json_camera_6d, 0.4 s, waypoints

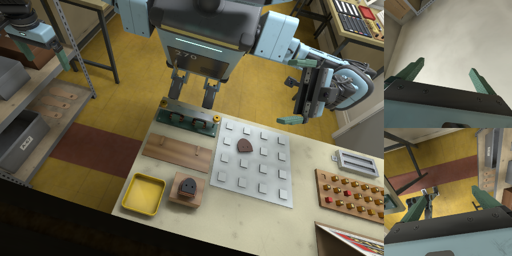R -457 -212 603, -15 53 84, -96 -28 0, 110. L 205 -73 400, -84 11 -53, -6 95 29, 110. Base. Camera 650, 15 -53 -84
{"right": {"position": [-0.457, -0.212, 0.603], "rotation": [-0.235, 0.803, -0.548, -0.961, -0.278, 0.004], "gripper": 0.110}, "left": {"position": [0.205, -0.073, 0.400], "rotation": [-0.539, -0.279, 0.795, -0.060, 0.954, 0.294], "gripper": 0.110}, "base": [0.000, 0.000, 0.000]}

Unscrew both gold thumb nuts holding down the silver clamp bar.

{"right": {"position": [-0.457, -0.212, 0.603], "rotation": [-0.235, 0.803, -0.548, -0.961, -0.278, 0.004], "gripper": 0.110}, "left": {"position": [0.163, -0.001, 0.414], "rotation": [-0.445, -0.895, 0.032, -0.466, 0.262, 0.845], "gripper": 0.110}, "base": [0.000, 0.000, 0.000]}
